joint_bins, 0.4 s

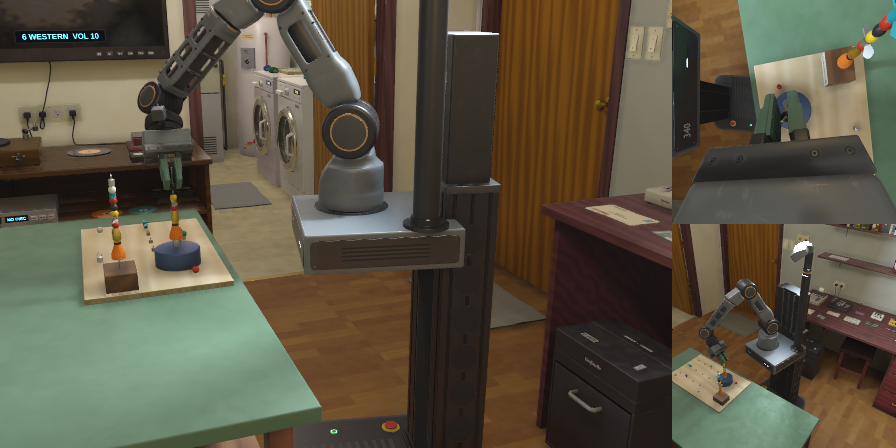R joints 14 22 116 40 69 40, 427 24 193, -14 65 -74, 98 21 0, 12. Torso joints 519. Base. Camera 289 1415 516, -13 -95 -29, -99 14 0

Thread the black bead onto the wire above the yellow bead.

128 132 128 129 125 125 74 128 128 128 128
